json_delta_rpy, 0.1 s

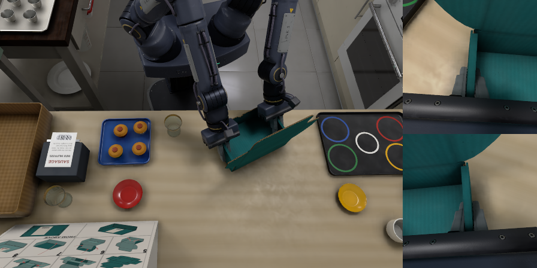R 586 -62 22, 55 8 -83, 14 -99 0, 9. L 555 146 26, 57 9 -82, 15 -99 0, 10. Base. Camera 834 -274 875, -37 17 -91, 32 94 5

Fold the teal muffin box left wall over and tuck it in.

{"right": {"grip": 0.06}, "left": {"position": {"x": -0.5, "y": 0.2, "z": -1.2}, "grip": 0.07}}
